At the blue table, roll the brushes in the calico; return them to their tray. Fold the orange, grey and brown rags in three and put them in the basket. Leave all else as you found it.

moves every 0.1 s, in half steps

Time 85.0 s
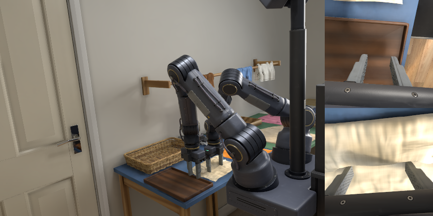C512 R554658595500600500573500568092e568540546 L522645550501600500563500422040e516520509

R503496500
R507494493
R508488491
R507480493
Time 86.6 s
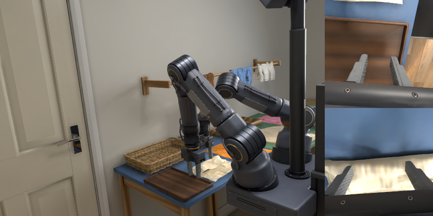C512 R543652608500600500573499568092e565544551 L522645550501600500563500422040e516520509

hold
hold
R501502499
R501506499
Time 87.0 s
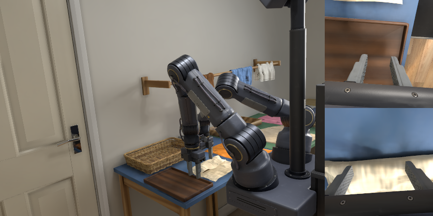C512 R543653608500600501573500568092e565544551 L522645550501600500563500422040e516520509

R503506497
R504504498
R508500494
R513500490
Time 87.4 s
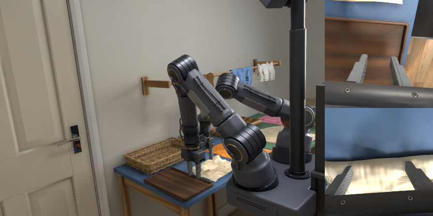C512 R543653607500600500573500568092e565544551 L522645550501600500563500422040e516520509

R512500487
R511498488
R511490491
R511482491
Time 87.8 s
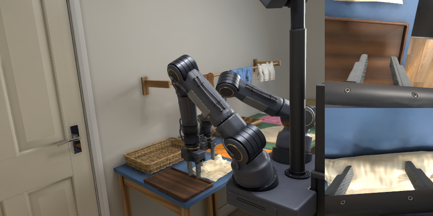C512 R545652605500600501573500568092e566542550 L522645550501600500563500422040e516520509

R517482483
R529488467e512482476
R543492452e518476467
R550496445e520472467
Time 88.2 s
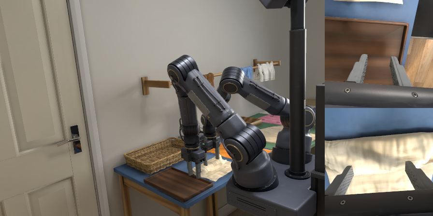C512 R551650599500600501573500568092e569538545 L522645550501600500563500422040e516520509

R546504449e516478477
R535512464e507490487
R521520478e499504499
R514524488e493510507
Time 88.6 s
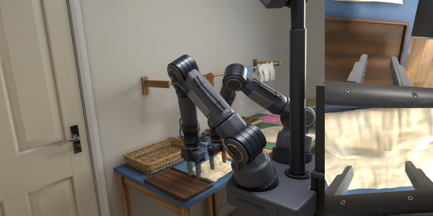C512 R558653591500600501573500568092e571534542 L522645550501600500563500422040e516520509

R507524496
R503520497
R501516499
R501512499
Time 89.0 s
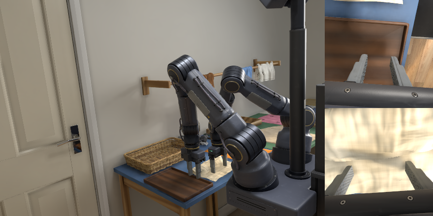C512 R558658591500600501573499568092e570537543 L522645550501600500563500422040e516520509

hold
R501502501
hold
hold
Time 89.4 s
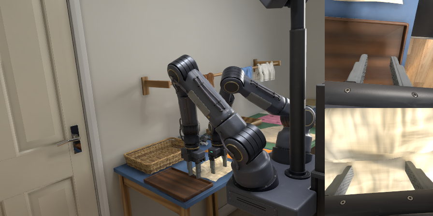C512 R558658591500600500573500568092e569537544 L522645550501600500563500422040e516520509

R500498503
R496498507
R493498510
R492498511
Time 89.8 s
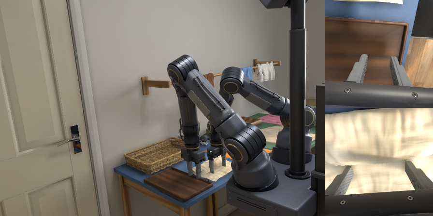C512 R557658592500600501573500568092e569538545 L522645550501600500563500422040e516520509

R492500511
R490500510
R492500509
R496498507
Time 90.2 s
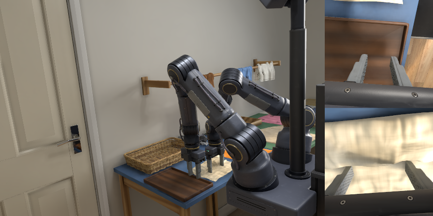C512 R555658595500600501573499568092e568539546 L522645550501600500563500422040e516520509

hold
hold
hold
R504498496
R508494491
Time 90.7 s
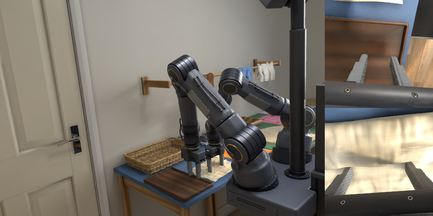C512 R555658594500600501573500568092e568539546 L522645550501600500563500422040e516520509

R508490491
R506484494
R500470500e508490486
R494458506e511486483
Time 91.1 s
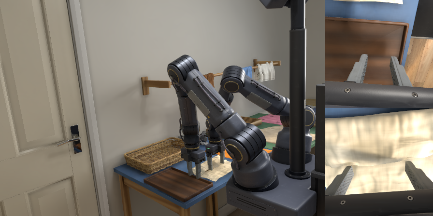C512 R555653594500600501573500568092e570537544 L522645550501600500563500422040e516520509

R483466520e503496497
R474480533e492512514
R463494545e484524526
R460498548e482528530
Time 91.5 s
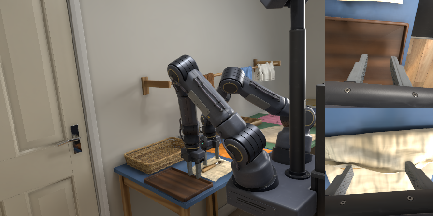C512 R549650601500600500573500568092e569538545 L522645550501600500563500422040e516520509

R468502539e482526527
R481506523
R488510513
R492512509
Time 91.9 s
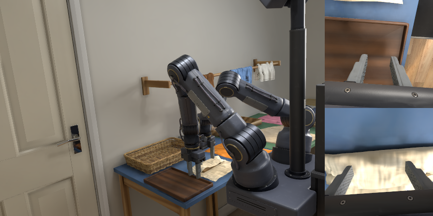C512 R545652606500600500573499568092e566542549 L522645550500600500563500422040e516520509

hold
R500502503
hold
hold
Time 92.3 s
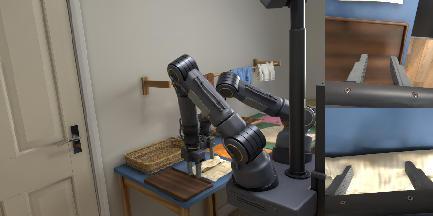C512 R544652607500600500573500568092e566543550 L522645550501600500563500422040e516520509

R514498486
R523496473
R528496468
R526498473
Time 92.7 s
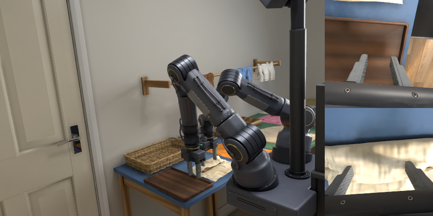C512 R547652602500600501573500568092e567540548 L522645550501600500563500422040e516520509

R521504481
R511508488
R506508497
R501504501
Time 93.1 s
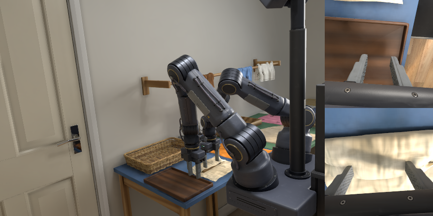C512 R550653600500600501573500568092e568539547 L522645550501600500563500422040e516520509

R496502507e494512503
R492500511e493514504
R488500516e492514509
R483500520e490516513
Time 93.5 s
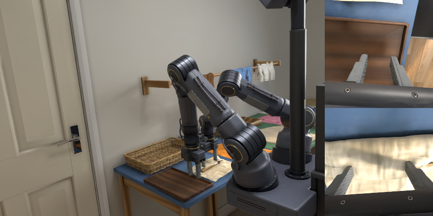C512 R548653602500600500573500568092e567541548 L522645550501600500563500422040e516520509

R481500523e489518514
R479500524
R478500526500500500500
R479500524
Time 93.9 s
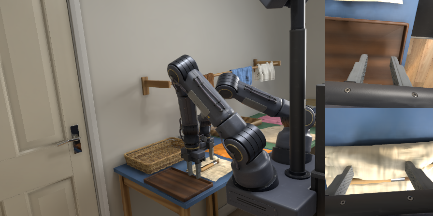C512 R543653608500600500573500568092e565544551 L522645550500600500563500422040e516520509

R479500524
R482500522
R485498519
R488492516
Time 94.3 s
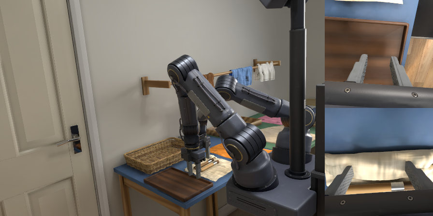C512 R539653612500600500573500568092e564547554 L522645550501600500563500422040e516520509

R489486514
R489480514
R479488524
R470498535e489530526
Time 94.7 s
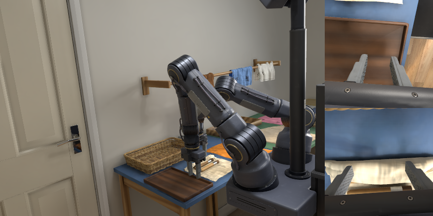C512 R535651616500600500573500568092e564548557 L522645550500600500563500422040e516520509

R472506535e488534527
R481508526e492528523
R489514514
R494522506
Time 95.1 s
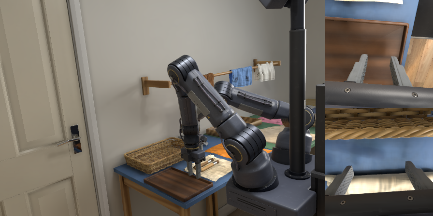C512 R531653621501600500573500568092e562553561 L522645550501600500563500422040e516520509

R497522503
R500520503
R501512501
hold
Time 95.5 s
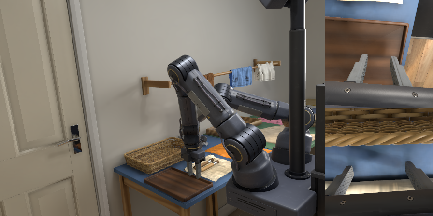C512 R530657622500600500573500568092e561556563 L522645550501600500563500422040e516520509

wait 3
R501484499
R503468497
R506462494
R514468488
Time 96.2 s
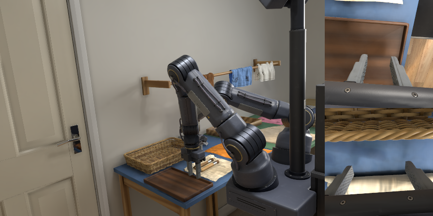C512 R531652621500600500573500568092e562553562 L522645550501600500563500422040e516520509

R533474465e509466467
R554480441e514454447
R565484426e520448442
R565494426e523454447
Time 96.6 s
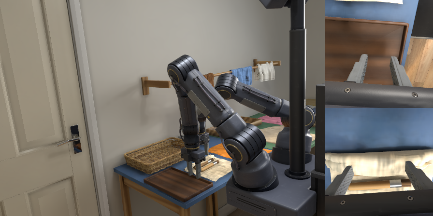C512 R540648611500600500573500568092e566544552 L522645550501600500563500422040e516520509

R565504429e522462454
R558514436e516476466
R541524457e507490481
R525532474e497506497
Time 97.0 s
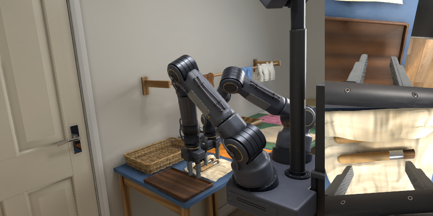C512 R551651598500600500573500568092e569537545 L522645550501600500563500422040e516520509

R511532488e490514507
R506530494e487516510
R497520506500502500500e489516512
R490510513e490516510
